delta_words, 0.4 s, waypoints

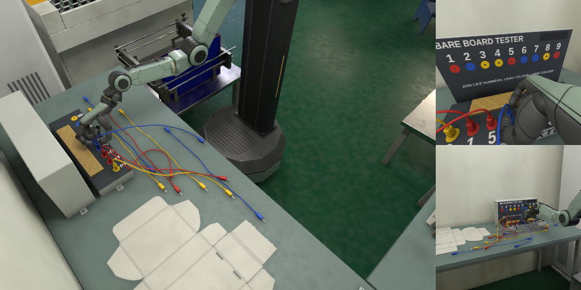R -470 937 762, 11 78 -62, -98 -3 -21, 14, tips 23 33 129, 23 81 130, 8 52 88, -13 49 79. Base. Camera 1761, 0 78 63, 100 0 0

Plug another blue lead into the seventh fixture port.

R left 39 up 79 away 98 tipaway 19 ccw 5 tipleft 9 close 2t500500499i500498500m500500501r500500500 B500500500
